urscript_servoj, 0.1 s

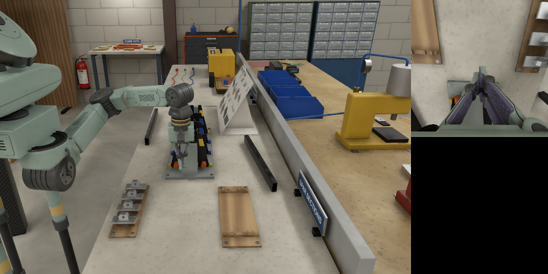R joints -89 105 70 114 68 102 50, 584 200 111, 0 0 -100, -98 -18 0, 0. Torso joints 611. Base. Camera 790 -742 643, -12 90 -41, 99 13 -1
servoj([-1.5558, 1.8302, 1.2236, 1.9895, 1.1864, 1.7726, 0.8725])
rq_move(255)
set_torso([0.611])
set_base([0.000, 0.000, 0.0000])

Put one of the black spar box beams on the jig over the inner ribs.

servoj([-1.5571, 1.8304, 1.2227, 1.9896, 1.1856, 1.7737, 0.8732])
set_base([0.036, -0.024, 0.0301])
